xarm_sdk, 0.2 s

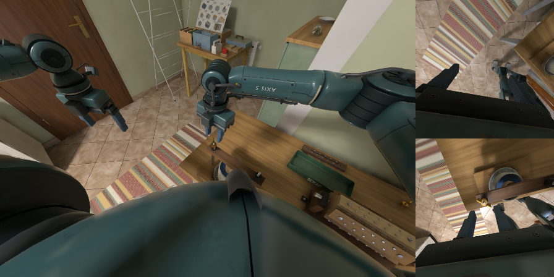R 414 52 253, -1 0 -100, -51 -86 1, 40. L 351 395 301, 0 0 -100, 0 -100 0, 110. Base. Camera 107 15 626, 61 12 -79, 19 -98 0
right.set_servo_cartesian([413.5, 52.3, 252.7, 179.7, 0.2, -30.9])
right.set_gripper_position(311)
left.set_servo_cartesian([351.2, 394.8, 300.7, 179.9, 0.2, 0.1])
left.set_gripper_position(850)
base.move(0.0, 0.0, 0.0)

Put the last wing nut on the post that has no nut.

right.set_servo_cartesian([411.0, 51.9, 253.8, 179.8, 0.0, -30.9])
left.set_servo_cartesian([348.7, 394.3, 302.0, 180.0, 0.0, 0.1])
base.move(-30.9, -7.6, 2.1)
